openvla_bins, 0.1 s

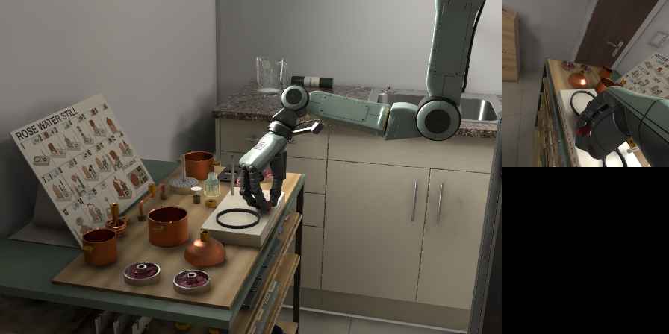R 36 85 1493, 8 97 21, -86 18 -49, 14, tips 19 35 148, 31 66 149, 9 71 149, -14 51 68. Base. Camera 1504, 1 -94 -33

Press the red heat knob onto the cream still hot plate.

128 128 128 128 128 128 1 125 107 137 130 136 132 129 137 133 128 128 128 128 128 128
